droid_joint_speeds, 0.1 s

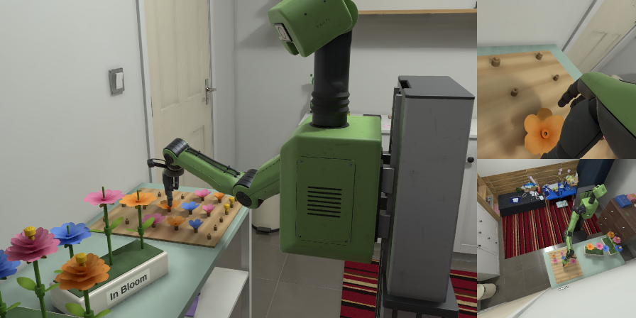R joints 42 30 66 -81 45, 644 -490 64, 5 3 -100, 52 -86 0, 58, tips 15 -3 124, 15 96 125, 6 43 74, -10 40 66. Torso joints 595. Base. Camera 1 764 643, 28 -91 -30, -96 -29 -1

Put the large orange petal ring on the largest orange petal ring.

[-0.01, -0.03, -0.16, 0.14, -0.04, 0.40, 0.000, 0.000, 0.000, 0.000, 0.000, 0.000, 0.000, 0.000, 0.000, 0.000, 0.000, 0.000, 0.000, 0.000, 0.000, 0.00]
